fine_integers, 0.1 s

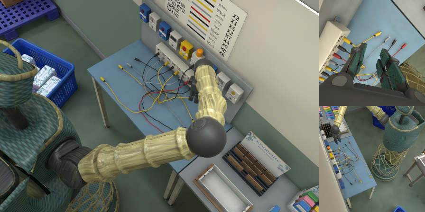R 703 -380 1091, 1 -2 -100, -99 -15 -1, 36. Base. Camera -40 -597 2272, 43 24 -87, 58 -81 6
70296,-38014,109097,23741,-20441,281,3560,0,0,0

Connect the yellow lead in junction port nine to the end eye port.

70083,-38841,104252,19814,-24232,244,3560,-8,6,-5
